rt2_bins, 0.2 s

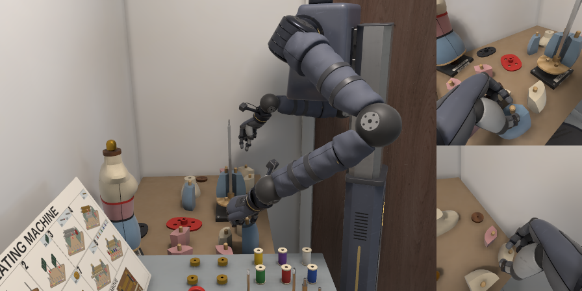R 380 -200 172, 12 17 -98, 77 -64 -2, 11, tips 15 28 124, 15 65 125, 6 44 74, -10 40 66, -22 39 59. L 192 267 101, 2 -54 -84, -100 -4 0, 11, tips 15 -28 124, 15 -66 126, 6 -43 74, -10 -40 66, -22 -39 59. Base. Camera -230 1330 680, 41 -86 -29, -91 -42 -3

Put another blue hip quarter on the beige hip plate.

0 128 128 128 128 128 128 226 128 128 128 128 128 128 128 128 128 128 128 128 128 128 128 128 128 128 128 128 128 247 128 126 128 129 131 128 128 128 128 128 128 128 128 128 128 128 128 128
